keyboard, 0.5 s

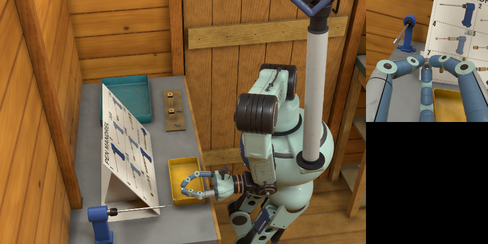R -23 1094 1010, -100 1 -9, -9 28 96, 9, tips 0 -13 146, 10 7 146, -12 6 146. Base. Camera 1219, -2 63 78, 100 3 0

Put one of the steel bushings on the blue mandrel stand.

> a5 s47 q1 x9 middle 1 1 0
